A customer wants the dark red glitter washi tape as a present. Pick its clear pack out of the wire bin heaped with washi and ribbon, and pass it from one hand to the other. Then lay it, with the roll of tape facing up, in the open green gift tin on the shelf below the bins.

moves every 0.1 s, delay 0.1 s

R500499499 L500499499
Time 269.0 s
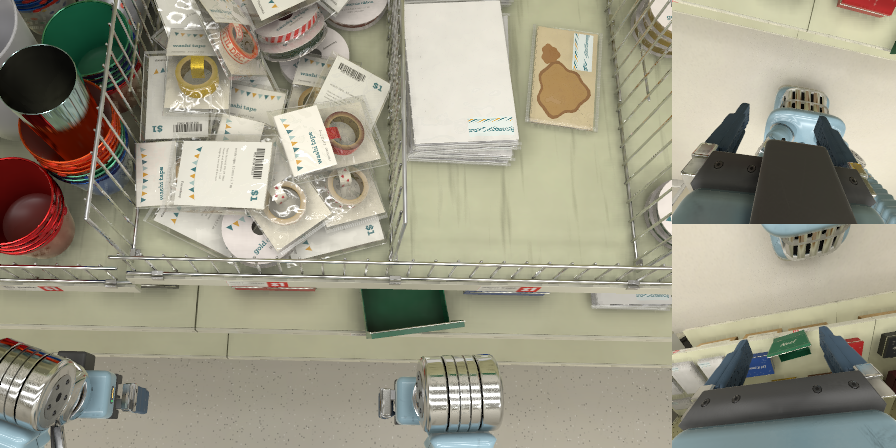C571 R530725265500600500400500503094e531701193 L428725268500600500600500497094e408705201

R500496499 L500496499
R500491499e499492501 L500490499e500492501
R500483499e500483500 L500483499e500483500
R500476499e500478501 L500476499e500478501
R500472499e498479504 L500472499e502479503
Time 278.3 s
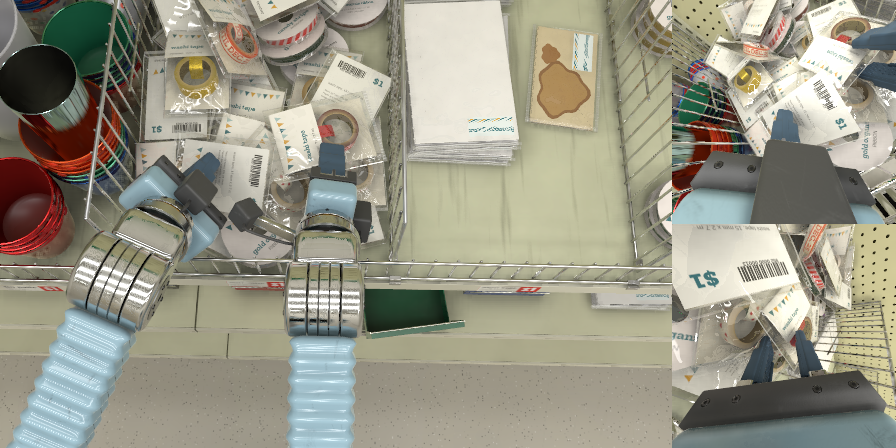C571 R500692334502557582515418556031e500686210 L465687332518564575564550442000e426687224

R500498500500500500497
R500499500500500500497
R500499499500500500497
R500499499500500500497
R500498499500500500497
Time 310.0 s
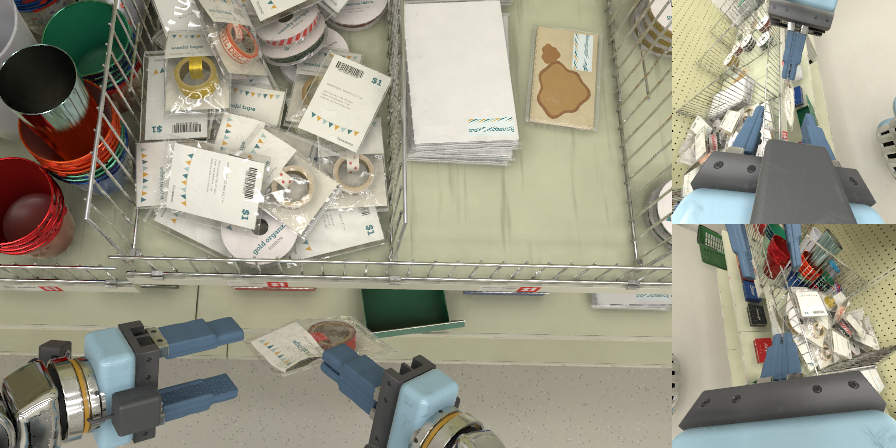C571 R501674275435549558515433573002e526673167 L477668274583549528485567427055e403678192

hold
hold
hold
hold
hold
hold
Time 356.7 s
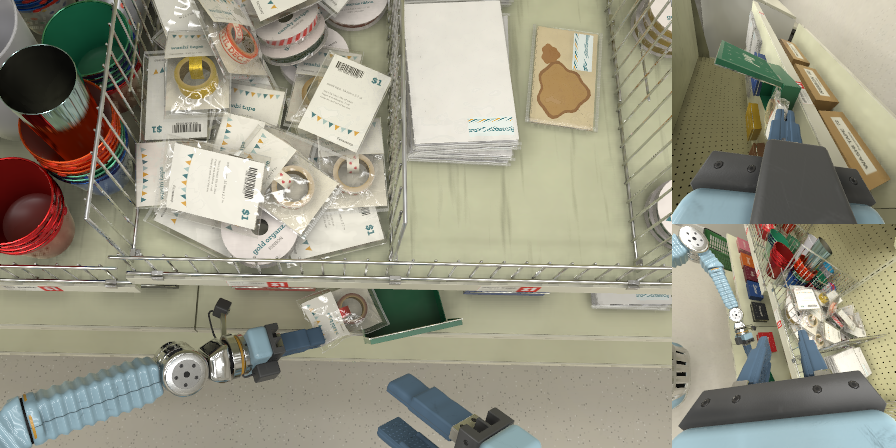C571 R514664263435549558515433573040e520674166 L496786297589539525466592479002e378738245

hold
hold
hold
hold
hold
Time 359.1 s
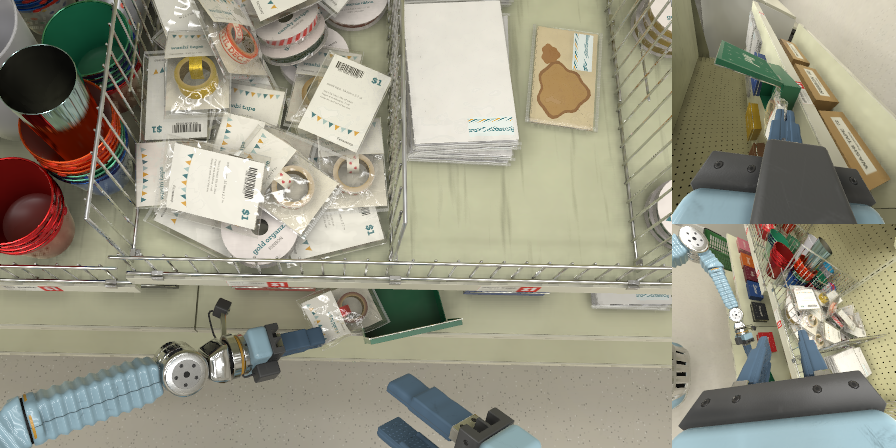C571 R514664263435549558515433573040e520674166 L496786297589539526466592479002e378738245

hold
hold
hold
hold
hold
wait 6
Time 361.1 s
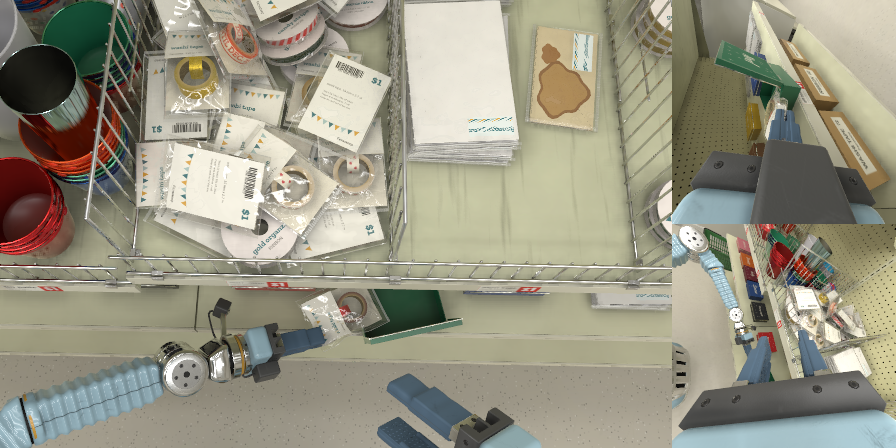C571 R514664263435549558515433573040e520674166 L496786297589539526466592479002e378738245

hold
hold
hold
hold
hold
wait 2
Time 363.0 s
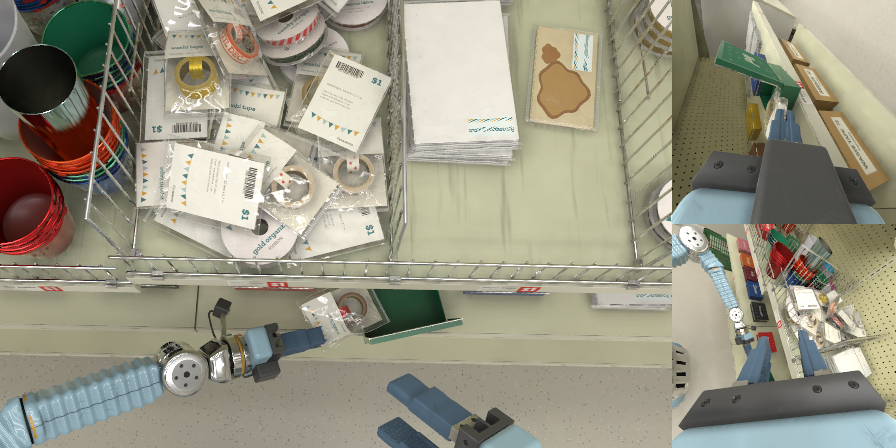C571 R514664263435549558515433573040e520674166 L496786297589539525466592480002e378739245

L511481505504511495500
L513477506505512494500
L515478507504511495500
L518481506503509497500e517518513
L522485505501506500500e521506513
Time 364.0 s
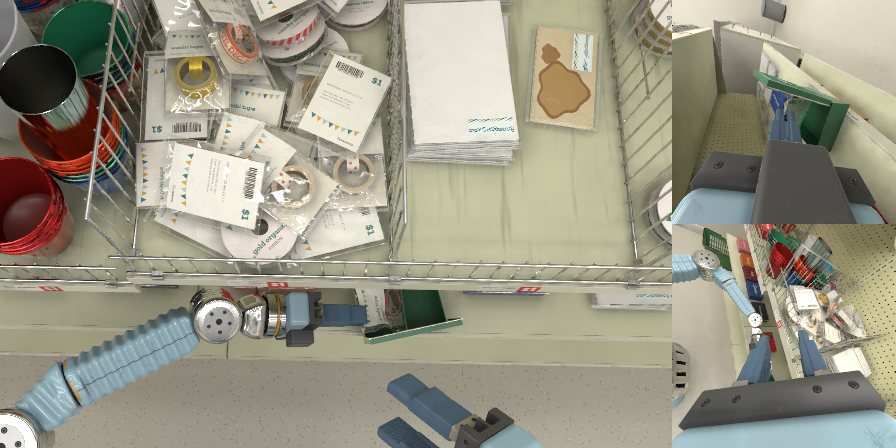C571 R514664263435549558515433573040e520674166 L516771303594535504466594493002e396744256

L510496501
hold
hold
hold
hold
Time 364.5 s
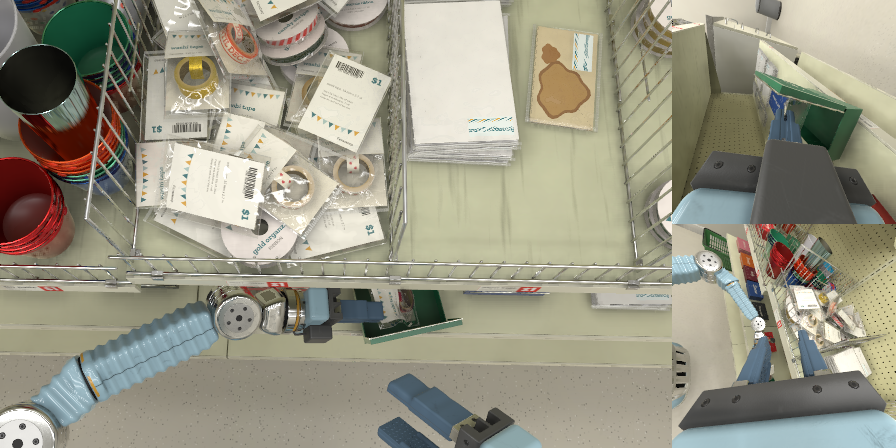C571 R514664263435549558515433573040e520674166 L519771304593537505463593492002e399742257

hold
hold
hold
hold
hold
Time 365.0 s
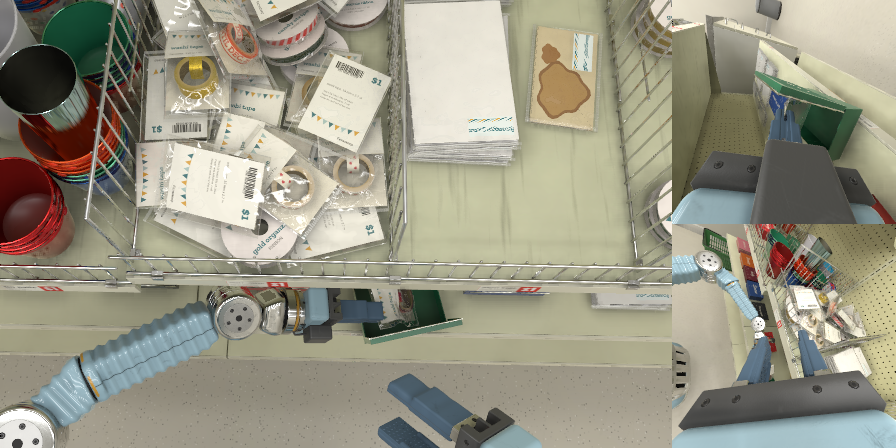C571 R514664263435549558515433573040e520674166 L519771304593537505463593492002e399742257

hold
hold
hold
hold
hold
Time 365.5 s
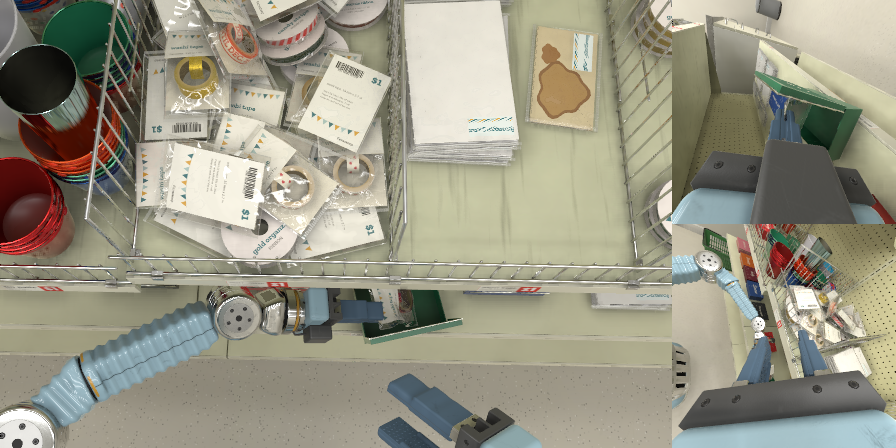C571 R514664263435549558515433573040e520674166 L519771304593537505463593492002e399742257

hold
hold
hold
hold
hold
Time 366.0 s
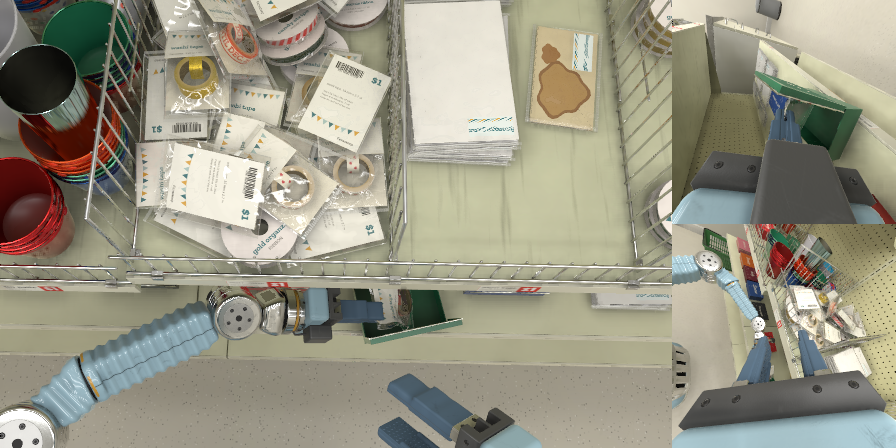C571 R514664263435549558515433573040e520674166 L519771304593537505463593492002e399742257

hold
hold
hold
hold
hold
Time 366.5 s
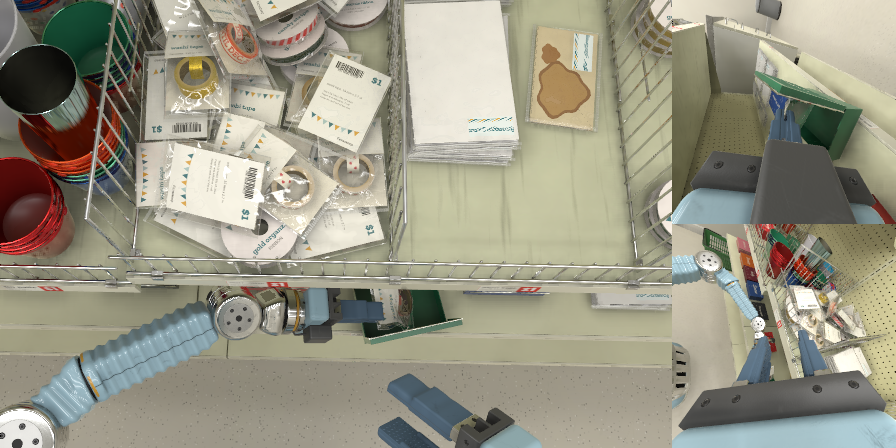C571 R514664263435549558515433573040e520674166 L519771304593537505463593492002e399742257

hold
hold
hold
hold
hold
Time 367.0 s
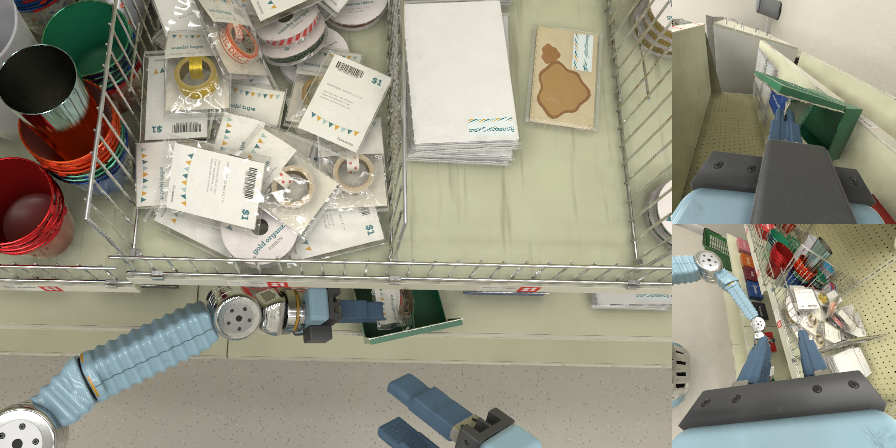C571 R514664263435549558515433573040e520674166 L519771304593537505463593492002e399742257

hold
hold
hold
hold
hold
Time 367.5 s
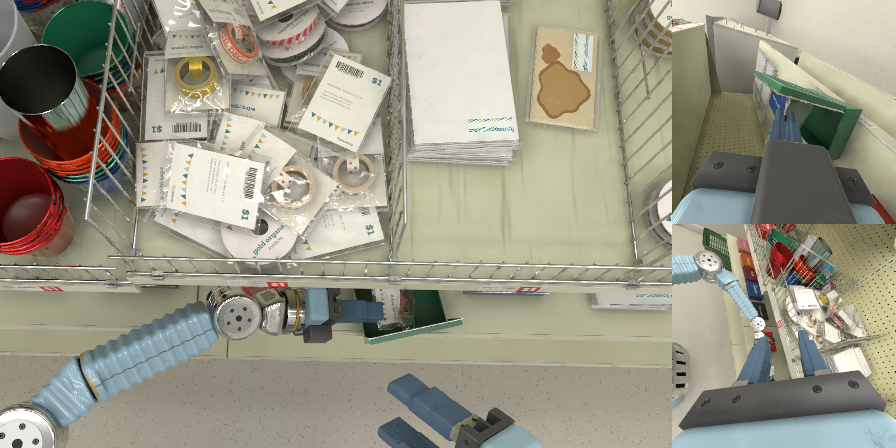C571 R514664263435549558515433573040e520674166 L519771304593537505463593492002e399742257

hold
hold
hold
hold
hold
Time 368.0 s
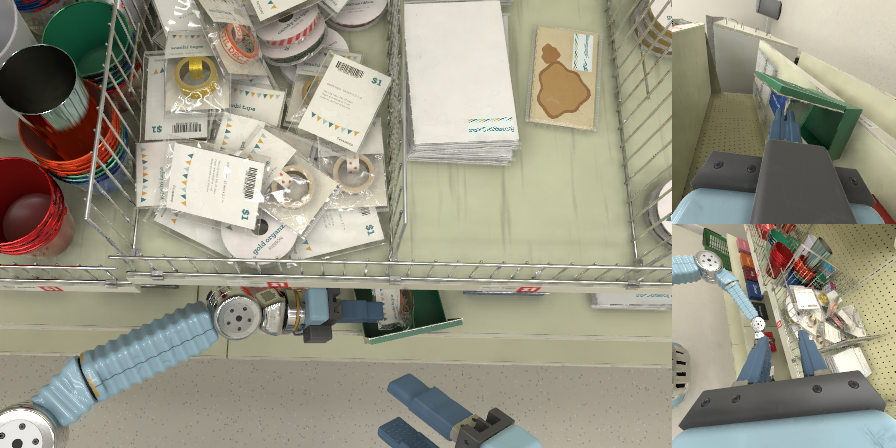C571 R514664263435549558515433573040e520674166 L519771304593537505463593492002e399742257

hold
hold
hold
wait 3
L504502500500501501500
L509505501499503501500
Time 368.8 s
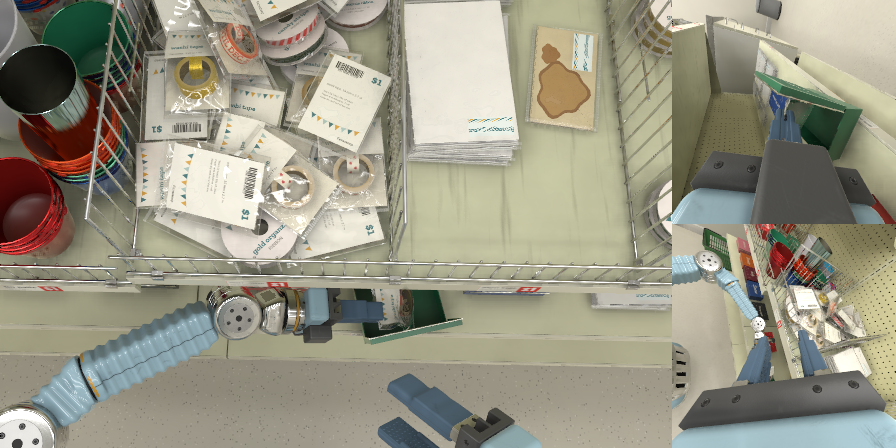C571 R514664263435549558515433573040e520674166 L519771304593537505463593492002e400742257

L512508501498503502500
L512509502498503503500
L507512500498503505500
L500514499498501508500
L494515499498500510500
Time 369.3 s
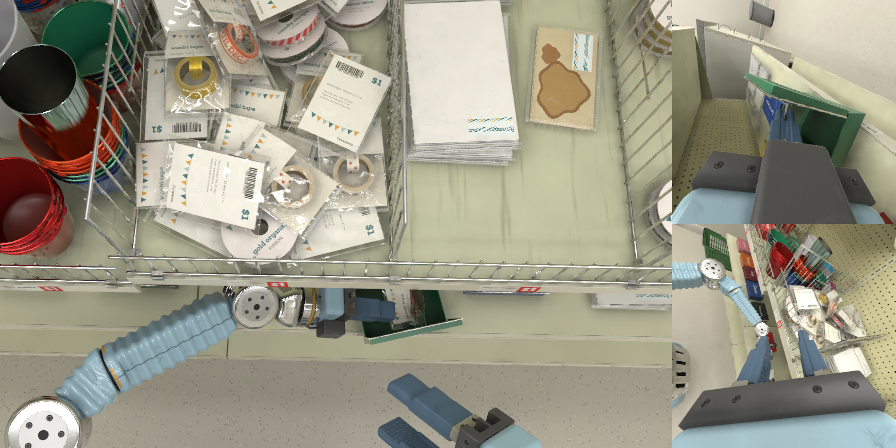C571 R514664263435549558515433573040e520674166 L524777305590543498457590491002e407743259

L492515498498500512500
L492515497497501513500
L491515497497500514500
L492513498498500512500
L494509498499500509500
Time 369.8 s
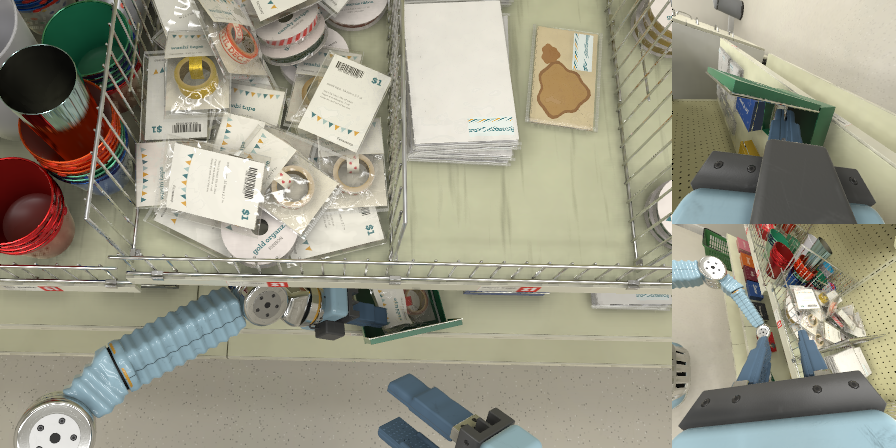C571 R514664263435549558515433573040e520674166 L520786304579562496438578487002e412735258

L497504499499500506500
hold
hold
hold
hold
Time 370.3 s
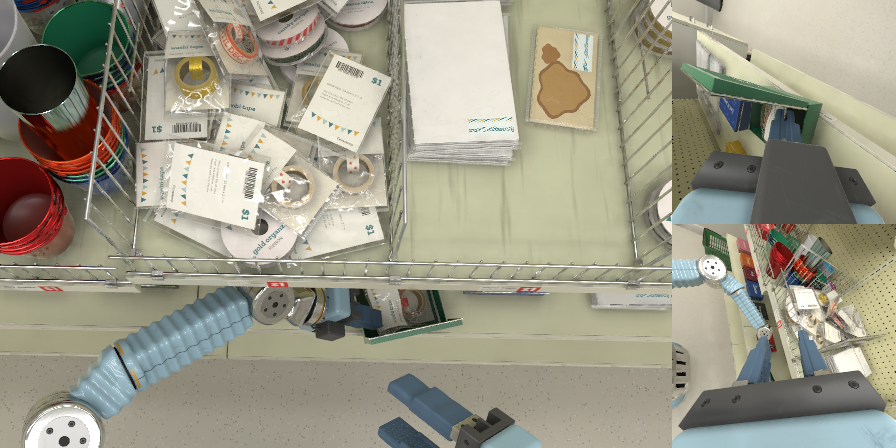C571 R514664263435549558515433573040e520674166 L519788304574567495433573486002e414734258

hold
hold
hold
hold
hold
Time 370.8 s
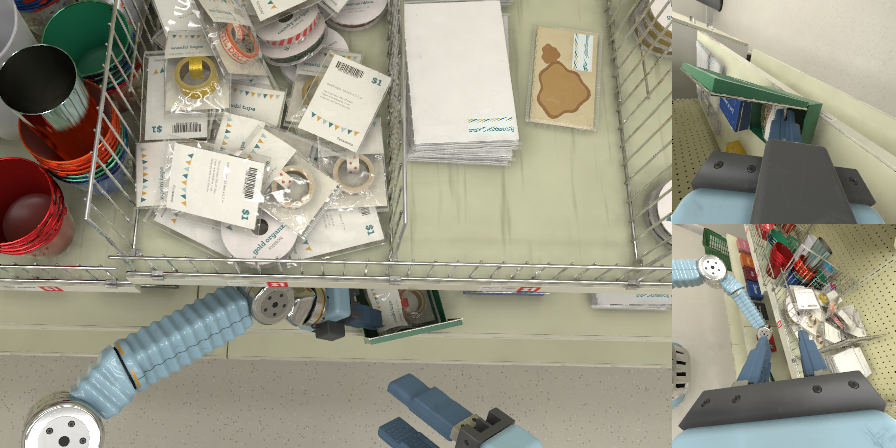C571 R514664263435549558515433573040e520674166 L519788304574567495433573486002e414734258

hold
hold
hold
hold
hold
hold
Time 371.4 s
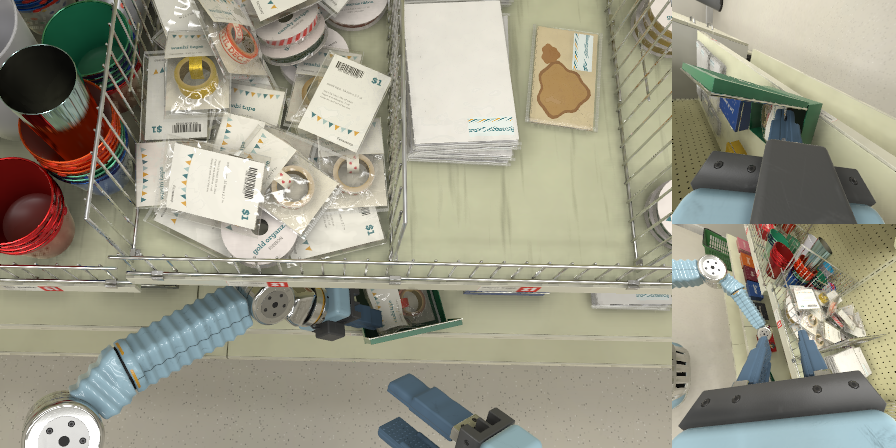C571 R514664263435549558515433573040e520674166 L519788304574567495433573486002e414734258

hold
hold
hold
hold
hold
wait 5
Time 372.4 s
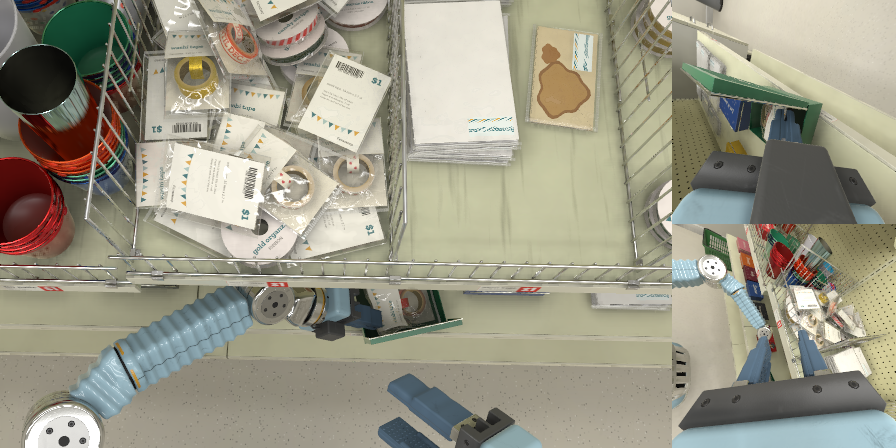C571 R514664263435549558515433573040e520674166 L519788304574567495433573486002e414734258

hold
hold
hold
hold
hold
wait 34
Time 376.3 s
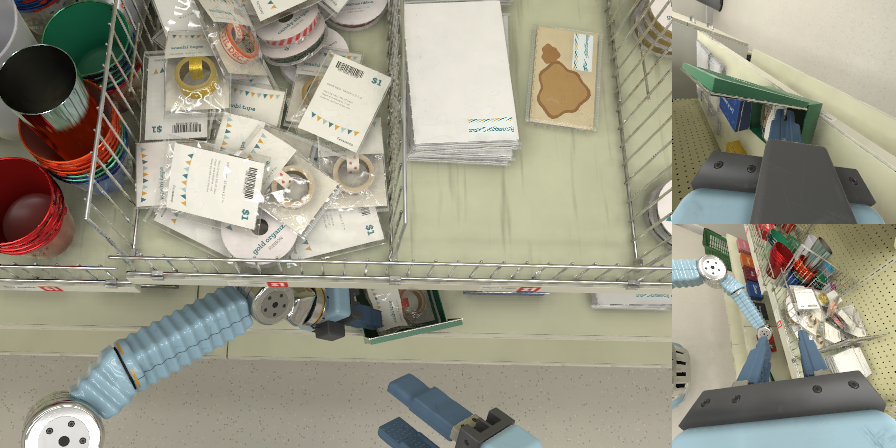C571 R514664263435549558515433573040e520674166 L519788304574567495433573486002e414734258

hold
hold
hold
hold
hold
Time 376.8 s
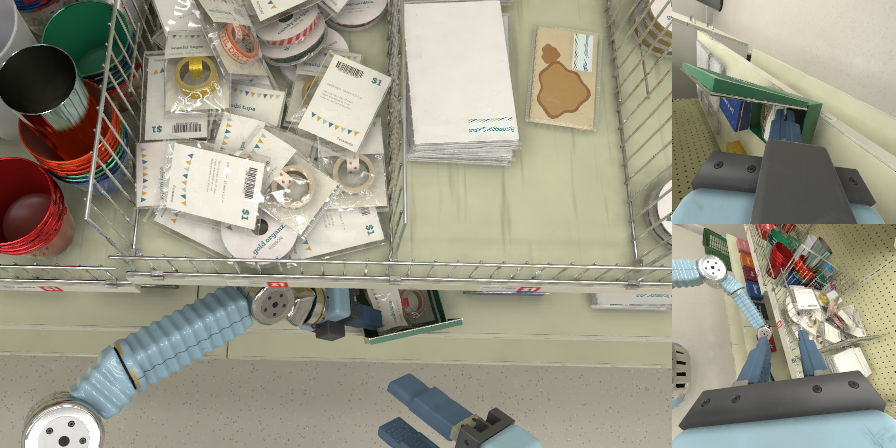C571 R514664263435549558515433573040e520674166 L519788304574567495433573486002e414734258

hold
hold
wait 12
L500498500500500500510
L502496500500500502507
L504494500501500504518
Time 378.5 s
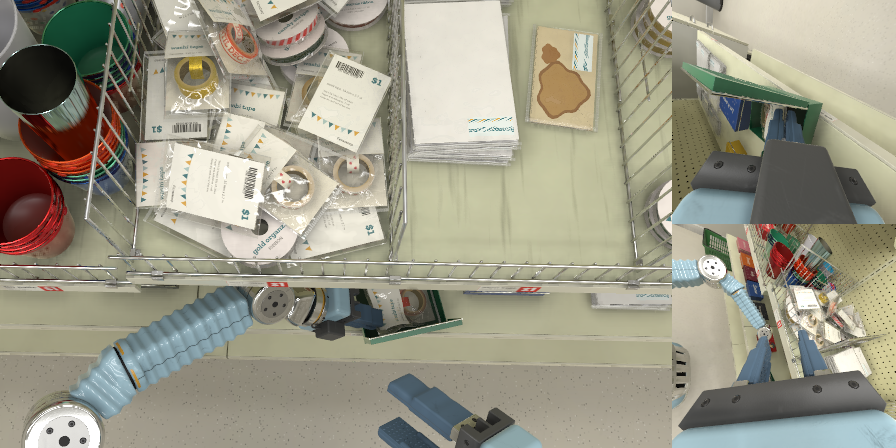C571 R514664263435549558515433573040e520674166 L519787304573568495432572486008e415733258

L506493500501500506500
L506493501501500508528
L506493500501500510500
L503494499501500512506
L500496499501500511500
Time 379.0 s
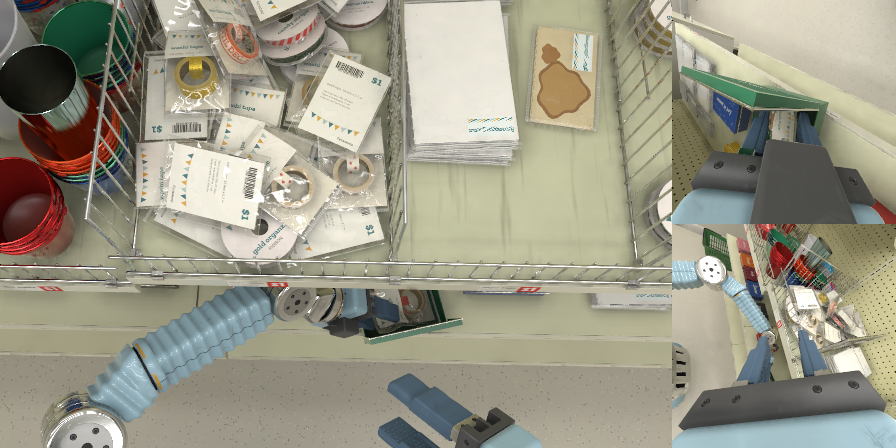C571 R515664263435549558515433573040e520674166 L522785304562579496422561487044e425727256

L496498498501500509500
L493498498500500506500
L492496498
L492495498500500499500
L493493498
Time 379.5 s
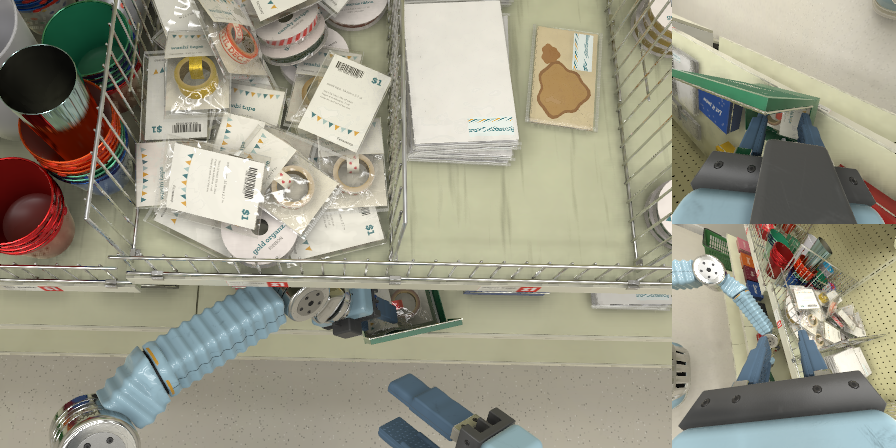C571 R515664263435548558515433573040e520674166 L519784304555584496417554488044e426723255

L495495498500500499500
L498497499
hold
hold
L492495497500500496500
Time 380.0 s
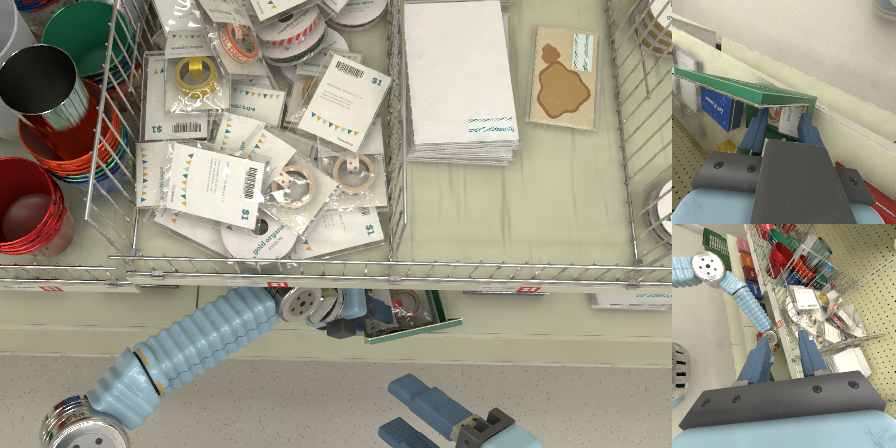C571 R515664263435548558515433573040e520674166 L518783304556583496417555488044e425723255

L484490495500499492500
L475486494500498488500
L470484491500496487500
L465482489500491487500
L464481488500486489500
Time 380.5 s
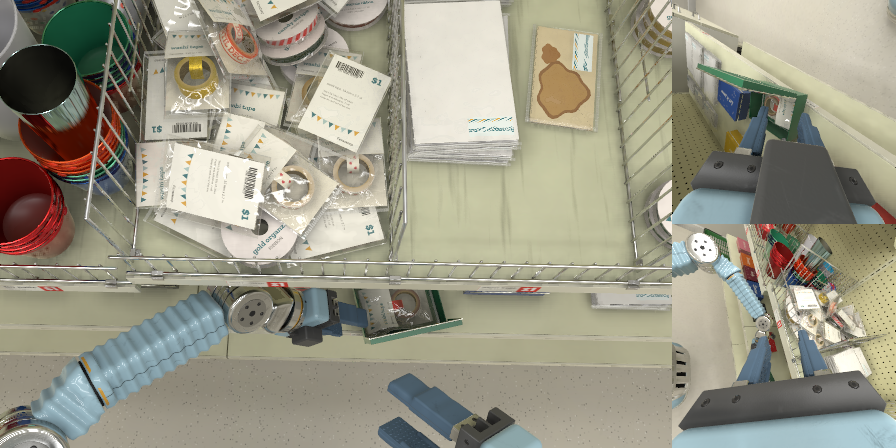C571 R514664263435548558515433573040e520674166 L505776300571571501431570482044e402720249

L467483489500486491500
L475487491500489493500
L486492495500494496500
L495496498
hold
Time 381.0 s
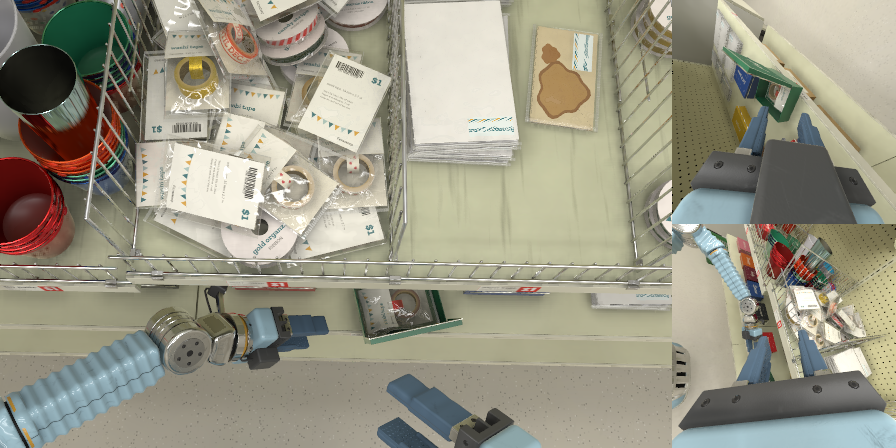C571 R514664263435549558515433573040e520674166 L494771296577563514442577472044e388714240

hold
hold
hold
hold
hold
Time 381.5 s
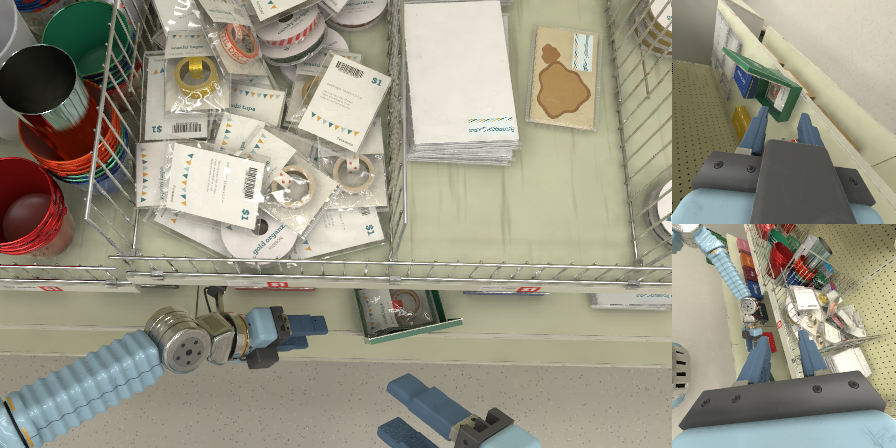C571 R514664263435549558515433573040e520674166 L494771296577563514442577472044e388714240

hold
hold
hold
hold
hold
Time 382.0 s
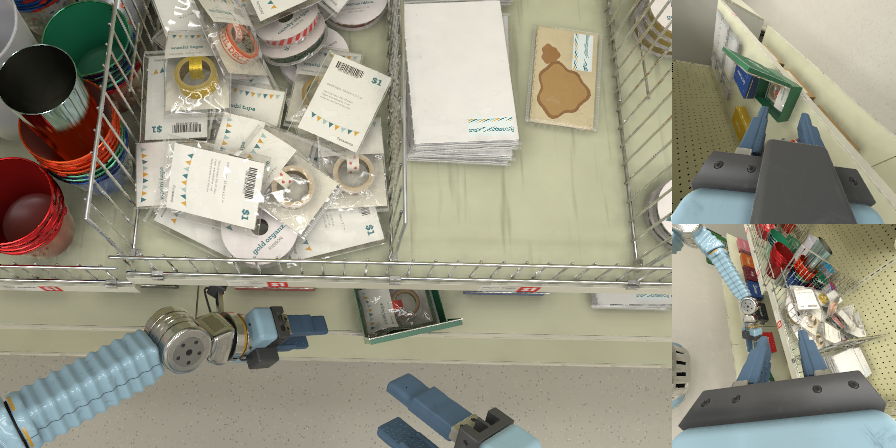C571 R514664263435549558515433573040e520674166 L494771296577563514442577472044e388714240

done
